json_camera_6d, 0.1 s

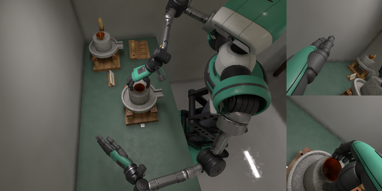R -19 -42 892, 1 54 84, -99 12 -6, 64, tips 15 7 125, 21 86 126, 4 86 126, -12 87 121, -27 89 109. L -95 187 773, 7 -68 73, 98 20 9, 30, tips 55 -104 74, 27 -144 96, 4 -153 102, -18 -145 98, -40 -123 85. Base. Camera 976, 0 -56 -83
{"right": {"position": [-0.019, -0.042, 0.892], "rotation": [0.133, 0.835, -0.534, -0.991, 0.119, -0.062], "gripper": 0.064, "thumb": [0.015, 0.007, 0.125], "index": [0.021, 0.086, 0.126], "middle": [0.004, 0.086, 0.126], "ring": [-0.012, 0.087, 0.121], "little": [-0.027, 0.089, 0.109]}, "left": {"position": [-0.095, 0.187, 0.773], "rotation": [0.207, -0.708, -0.675, 0.976, 0.196, 0.094], "gripper": 0.030, "thumb": [0.055, -0.104, 0.074], "index": [0.027, -0.144, 0.096], "middle": [0.004, -0.153, 0.102], "ring": [-0.018, -0.145, 0.098], "little": [-0.040, -0.123, 0.085]}, "base": [0.000, 0.000, 0.000]}

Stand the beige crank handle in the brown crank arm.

{"right": {"position": [-0.019, -0.048, 0.884], "rotation": [0.133, 0.835, -0.534, -0.991, 0.119, -0.062], "gripper": 0.065, "thumb": [0.015, 0.007, 0.125], "index": [0.021, 0.086, 0.126], "middle": [0.004, 0.086, 0.126], "ring": [-0.012, 0.086, 0.121], "little": [-0.027, 0.089, 0.109]}, "left": {"position": [-0.095, 0.187, 0.773], "rotation": [0.207, -0.709, -0.675, 0.976, 0.196, 0.094], "gripper": 0.030, "thumb": [0.055, -0.104, 0.074], "index": [0.027, -0.144, 0.096], "middle": [0.004, -0.153, 0.101], "ring": [-0.018, -0.145, 0.097], "little": [-0.040, -0.123, 0.085]}, "base": [0.000, 0.000, 0.000]}
